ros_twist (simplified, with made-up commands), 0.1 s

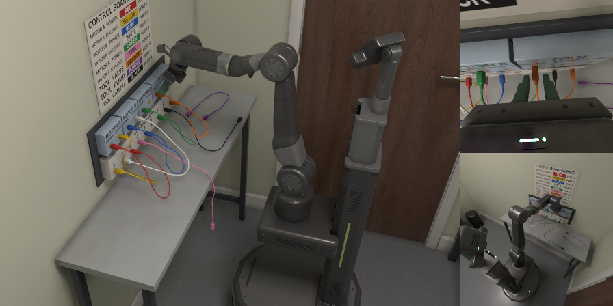R 623 -130 232, 50 -1 -86, -1 -100 0, 25. Base. Camera -84 1382 1177, 22 -77 -60, -96 -29 1

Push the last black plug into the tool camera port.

twist: {linear: {x: -0.195, y: -0.163, z: 0.024}, angular: {x: 0.04, y: 0.13, z: -1.01}}
gripper: {position: 0.025}
cmd_vel: {linear: {x: 0.000, y: 0.000}, angular: {z: 0.00}}
